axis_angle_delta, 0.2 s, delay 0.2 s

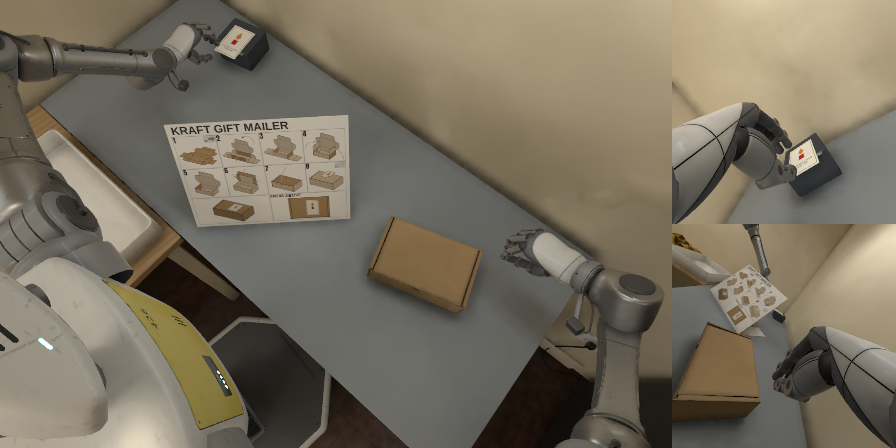R 706 -217 195, 1 34 -94, 3 94 34, 0, tips 18 44 134, 25 55 135, 6 54 135, -11 55 132. L 560 740 143, 54 20 -82, -76 -28 -58, 26, tips 15 -30 134, 25 -71 135, 7 -71 135, -11 -72 131. Base. Camera 274 -164 1026, 22 28 -93, 76 -65 -2

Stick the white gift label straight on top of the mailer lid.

right position: 0.0 0.0 0.0; rotation: 0.90 0.44 0.05 0.1; thumb: 0.0 0.3 0.0; index: -0.1 -0.2 -0.1; middle: 0.0 -0.1 0.0; ring: 0.0 0.0 0.0
left position: 1.6 0.8 -4.5; rotation: 0.32 -0.95 -0.03 13.7; gripper: 2.6; thumb: 0.0 0.1 0.0; index: 0.0 0.0 0.0; middle: 0.0 -0.1 0.0
base: 0.0 0.0 0.0
